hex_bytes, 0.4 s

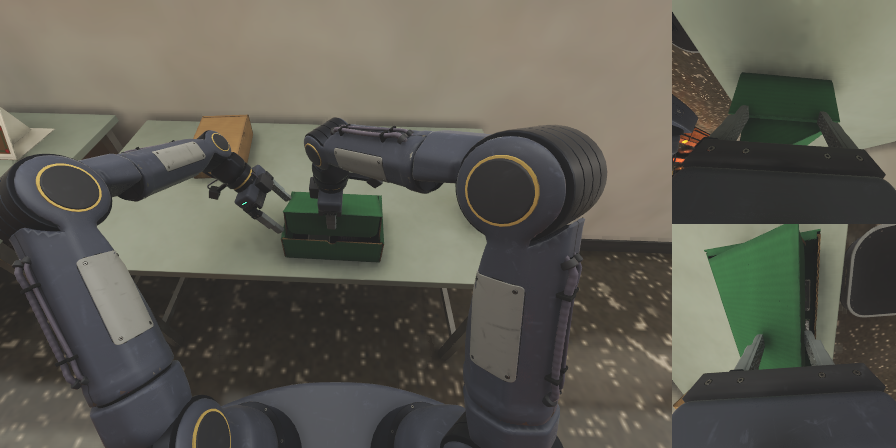R -8 513 466, 1 98 19, -6 19 -98, 58. L -139 560 510, 59 81 -4, 7 0 100, 100. Base. Head 0 50. Camera 1449, 0 77 64, 100 0 0

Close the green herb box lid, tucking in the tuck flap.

80385186A8657FA80172E802804804800800800166800800800800800
